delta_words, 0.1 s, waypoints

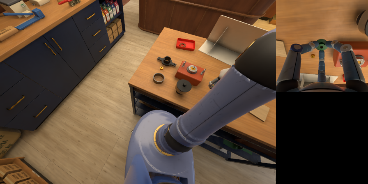R 456 511 305, 0 100 0, -49 0 87, 23, tips 0 -19 146, 17 10 147, -19 9 147. Base. Head 8 62. Camera 627, 0 88 47, 100 0 0

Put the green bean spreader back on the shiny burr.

R left 24 up 31 away 49 tipaway 0 close 15t500516492i480487488m520489489 B500500500 E499500
